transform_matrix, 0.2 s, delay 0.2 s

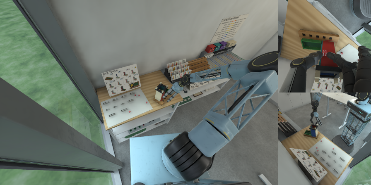R 668 -196 188, 25 29 -92, -78 63 -1, 12, tips 0 -19 176, 30 109 169, 0 17 178, -30 108 170. Camera 13 195 1088, 60 -6 -80, -10 -100 0
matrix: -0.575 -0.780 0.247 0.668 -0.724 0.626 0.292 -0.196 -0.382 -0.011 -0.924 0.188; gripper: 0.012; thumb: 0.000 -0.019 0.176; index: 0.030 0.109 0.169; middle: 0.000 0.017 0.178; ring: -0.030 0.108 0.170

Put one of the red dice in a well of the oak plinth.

matrix: -0.577 -0.778 0.247 0.680 -0.724 0.628 0.286 -0.184 -0.377 -0.014 -0.926 0.089; gripper: 0.000; thumb: 0.000 -0.015 0.175; middle: 0.000 0.011 0.176; ring: -0.030 0.114 0.165
